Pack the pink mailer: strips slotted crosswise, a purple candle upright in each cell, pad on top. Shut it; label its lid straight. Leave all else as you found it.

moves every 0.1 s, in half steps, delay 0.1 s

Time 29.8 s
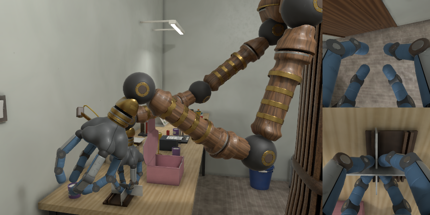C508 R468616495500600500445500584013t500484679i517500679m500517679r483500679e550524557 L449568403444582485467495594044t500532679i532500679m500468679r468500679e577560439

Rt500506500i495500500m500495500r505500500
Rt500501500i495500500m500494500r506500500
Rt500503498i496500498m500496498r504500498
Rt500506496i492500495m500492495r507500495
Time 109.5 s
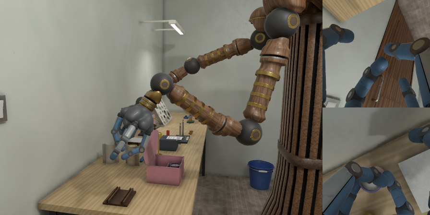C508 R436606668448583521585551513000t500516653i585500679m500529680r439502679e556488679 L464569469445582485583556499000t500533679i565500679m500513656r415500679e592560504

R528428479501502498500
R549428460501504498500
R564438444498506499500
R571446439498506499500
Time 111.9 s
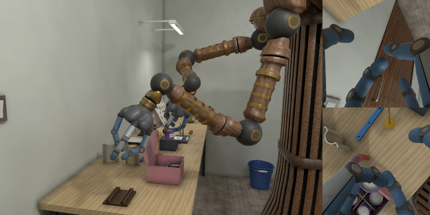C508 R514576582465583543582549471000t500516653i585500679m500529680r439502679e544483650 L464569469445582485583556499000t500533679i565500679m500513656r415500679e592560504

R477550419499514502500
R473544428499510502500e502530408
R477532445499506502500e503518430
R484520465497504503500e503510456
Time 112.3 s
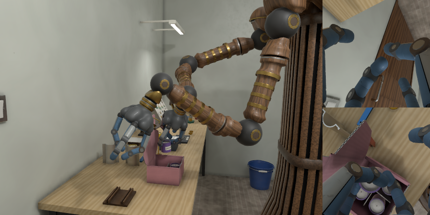C508 R509586566469583547579550464000t500516653i585500679m500529680r439502679e545491630 L464569469445582485583556499000t500533679i565500679m500513656r415500679e592561504

R493508486e502506484
R499500497
hold
hold
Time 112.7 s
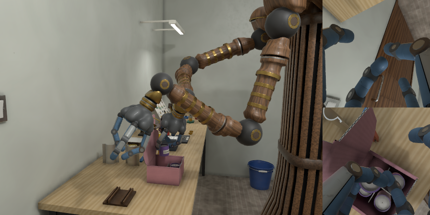C508 R508587564469583546578550463000t500515653i585500679m500529680r439502679e545492628 L464569469445582485583556499000t500533679i565500679m500513656r415500679e592560504

hold
hold
hold
R501498503
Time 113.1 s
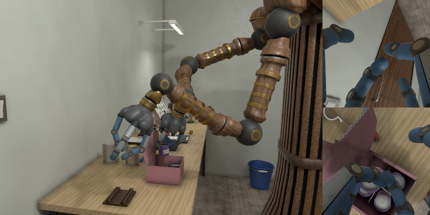C508 R508587564469583546578550463000t500516653i585500679m500529680r439502679e545492628 L464569469445582485583556499000t500533679i565500679m500513656r415500679e592560504

hold
hold
hold
R496510505
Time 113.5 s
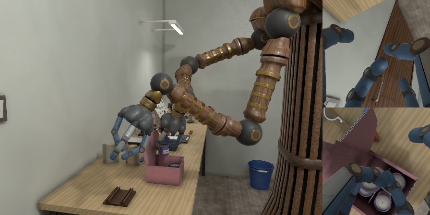C508 R508587564469583546578550463000t500516653i585500679m500529680r439502679e545492628 L464569469445582485583556499000t500533679i565500679m500513656r415500679e592560504

R489524506
R490540504
R492548503
R498548504
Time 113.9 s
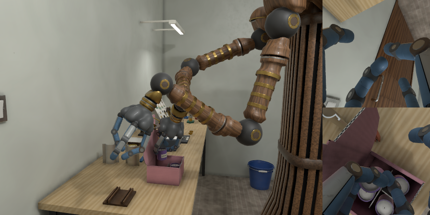C508 R505596565469583546578550463000t500516653i585500679m500529680r439502679e547496626 L464569469445582485583556499000t500533679i565500679m500513656r415500679e592560504

R502542501
R503536499
R502534501e507514483
R501530503
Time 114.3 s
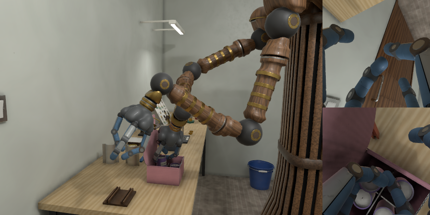C508 R505604564469583546578550463000t500516653i585500679m500529680r439502679e549500624 L464569469445582485583556499000t500533679i565500679m500513656r415500679e592560504

R504524502
R504514502
hold
hold
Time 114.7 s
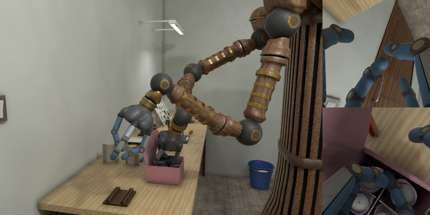C508 R505608565469583546578550463000t500516653i585500679m501529680r439502679e550502622 L464569469445582485583556499000t500533679i565500679m500513656r415500679e592560504

Rt500501498r504501500
Rt500502498m500499500r497500500
Rm501500500r495500500
Rm500500499
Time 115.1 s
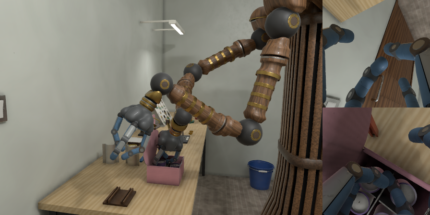C508 R505608565468583546578550463000t500517651i585500679m501529680r437501679e550502622 L464569469445582485583556499000t500533679i565500679m500513656r415500679e592560504

Rt500500501m499500500r496501500
Rr497502500
Rt500499502r498503500
Rr499503500
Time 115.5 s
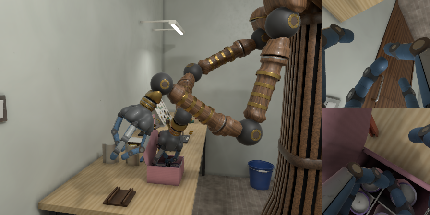C508 R505608565468583546578550463000t500517652i585500679m500529680r436502679e550502622 L464569469445582485583556499000t500533679i565500679m500513656r415500679e592560504

Rt500500499r501503500
Rt500499500
Rr502501501
Rt500500499
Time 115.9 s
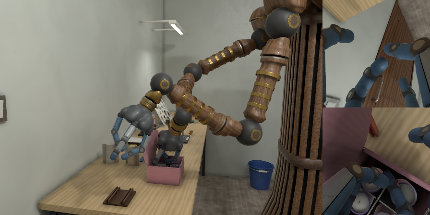C508 R505608565468583546578550463000t500516652i585500679m500529680r437503679e550502622 L464569469445582485583556499000t500533679i565500679m500513656r415500679e592560504

Rr501499501
Rr500499500
Rt500501499r499498500
Rr498498499
R502496501r497499499
R502482501t500500501r499500499
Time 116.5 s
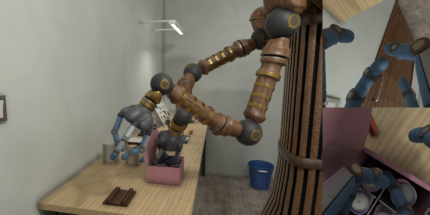C508 R505608565469583546578550463000t500517651i585500679m500529680r437501680e550502622 L464569469445582485583556499000t500533679i565500679m500513656r415500679e592560504

R504464502m500502499
R504450502t500499502m500503500
R508446501t500499502m500503500r499499500
R520442498t500500501m500502499
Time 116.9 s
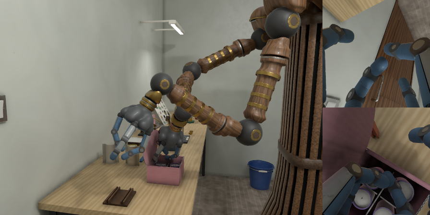C508 R505600564468583546578550463000t500517652i585500679m500531680r436501679e548498626 L464569469445582485583556499000t500533679i565500679m500513656r415500679e592560504

R533446494t500500499m500501499e489474506
R534458492t500499500
R528474496t500499500
R516488498t500500499
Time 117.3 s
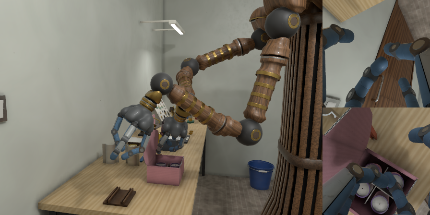C508 R510591563468583545578550463000t500517652i585500679m500532679r435500679e546494627 L464569469445582485583556499000t500533679i565500679m500513656r415500679e592560504

hold
hold
Rt500501498
R505498504t500484513i497500500m500497500r503500500
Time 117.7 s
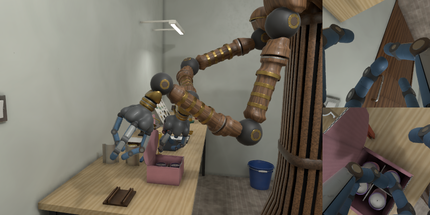C508 R512590563469583546578550463000t500517651i585500679m500532679r435500679e546493627 L464569469445582485583556499000t500533679i565500679m500513656r415500679e592560504

R512494518t500454528i491500500r508500500
R519488538499500502500i488500500r512500500
R526482563498502504500t500471514i488500500r512500500
R531478582498502506500i488500500r512500500
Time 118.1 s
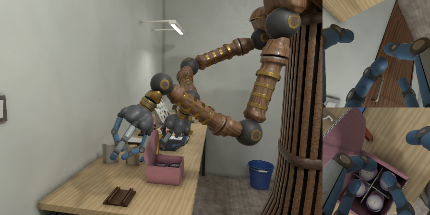C508 R514588568468583545578551463035t500475677i575500679m500530679r444500679e546493636 L464569469445582485583556499000t500533679i565500679m500513656r415500679e592560504

R531476593498502506500i488500500r512500500e506482596
R525476597496504505500i488500500r512500500e509478597
R517478600495504507500i488500500r512500500e517478600
R510480602496504509500i488500500r513500500e522478602
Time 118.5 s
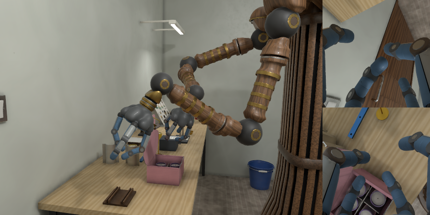C508 R519583588465583543575553460039t500471679i562500679m500529679r458500679e548489659 L464569469445582485583556499000t500533679i565500679m500513656r415500679e592560504

R501482602494506508500i488500500r511500500e528476600
R495486602494506508500i488500500r506500500e534474601
R486488602493506512500i488500500r504500500e539472599
R482494601490506513500i488500500
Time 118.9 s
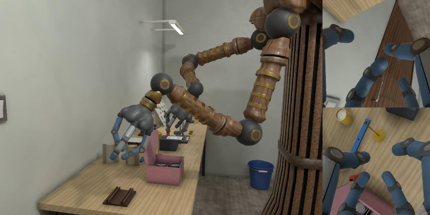C508 R519580608461583541570555455039t500471679i549500679m500529679r469500679e553484676 L464569469445582485583556499000t500533679i565500679m500513656r415500679e592560504

R476498600490506513500i488500500
R470502598490506513500i488500500
R466508596488506512500t500502499i498500499m500496499r504500498
R462512592488506514500t500499500i494500500m499500500r500500499
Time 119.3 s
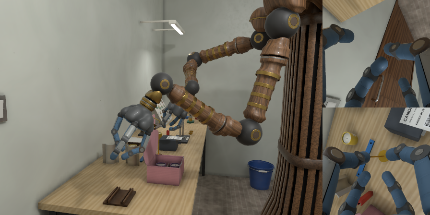C508 R511580632454581535561558447039t500471679i534500679m500529679r471500679e567479701 L464569469445582485583556499000t500533679i565500679m500513656r415500679e592560504

R458516591487506516500t500499500m500501500
R457522588487506516500t500499500
R455526587485506515500r499500501e556504547
R452530584485504515500
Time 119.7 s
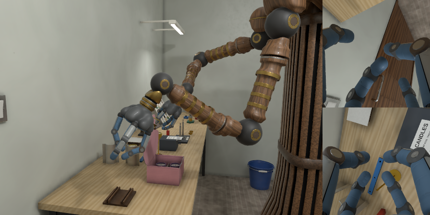C508 R502584649448579531553559439039t500470679i530500679m500529679r471500678e577479711 L464569469445582485583556499000t500533679i565500679m500513656r415500679e592560504

R451534581485504515500
R453538578483506515500
R451542575482506516500
R450546572482504516500
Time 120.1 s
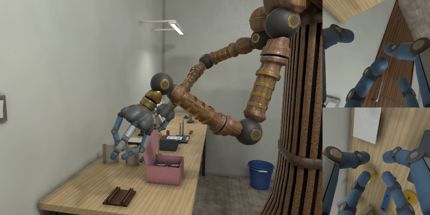C508 R489592668440577523543556429039t500471679i529500679m500530679r470500679e591485720 L464569469445582485583556499000t500533679i565500679m500513656r415500679e592560504

R455546566483504515500
R460542559484504513500
R469532543487504510500
R480522526492502508500
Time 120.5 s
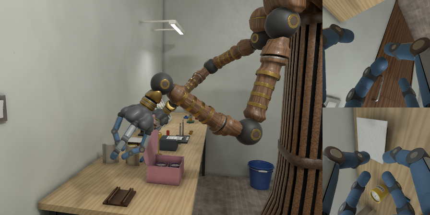C508 R480601681434573517537551422039t500471679i529500679m500530679r470500679e597492721 L464569469445582485583556498000t500533679i565500679m500513656r415500679e592560504

R491510511
hold
R501498498
hold
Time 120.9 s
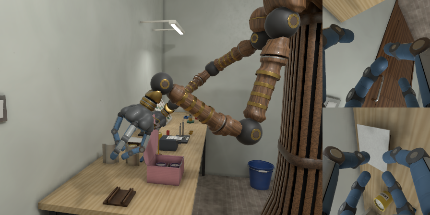C508 R477604685432572515535549420039t500471679i529500679m500530679r470500679e599495721 L464569469445582484583556498000t500533679i565500679m500513656r415500679e592560504

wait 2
R502498496
hold
R502498496
hold
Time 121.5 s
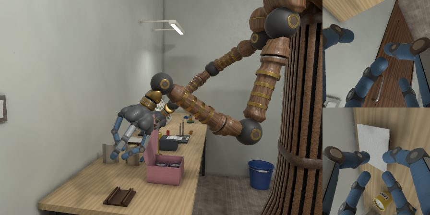C508 R477604685432572515535549420039t500471679i529500679m500530679r470500679e598495720 L464569469445582484583556498000t500533679i565500679m500513656r415500679e592560504

hold
hold
R495516502
R488534504
R484546502500502500500
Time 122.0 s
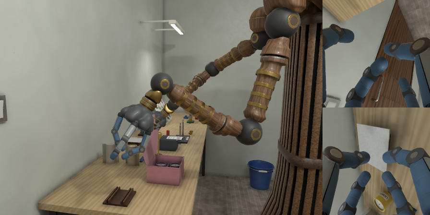C508 R476606685432572515534549420039t500471679i529500679m500530679r470500679e598496720 L464569469445582484583556498000t500533679i565500679m500513656r415500679e592560504

R484546502
R488542502
R490532502
R488520502
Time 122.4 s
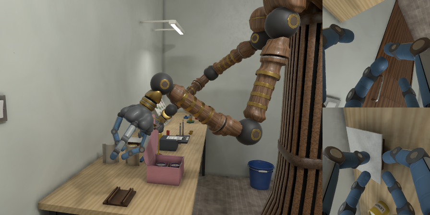C508 R472617685432572515534549420039t500471679i529500679m500530679r470500679e595505713 L464569469445582484583556498000t500533679i565500679m500513656r415500679e592560504

R483508504
R480502502
R481500503
R490498504
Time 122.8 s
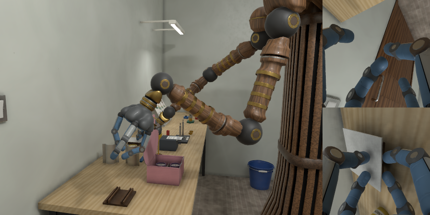C508 R468619686432572515534549420039t500471679i529500679m500530679r470500679e591505710 L464569469445582484583556499000t500533679i565500679m500513656r415500679e592560504

hold
hold
hold
hold
Rt500502500i497500500m500497500r503500500
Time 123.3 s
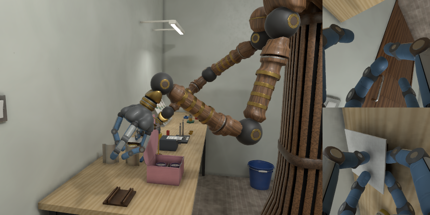C508 R467619687432572515534549420039t500471679i529500679m500530679r470500679e591505710 L464569469445582484583556499000t500533679i565500679m500513656r415500679e592560504

Rt500504500i494500500m500495500r506500500
Rt500504500
Rt500504500i494500499m500495500r507500499
Rt500504500i499500499m500494500r508501499
Rt500504500r508501498
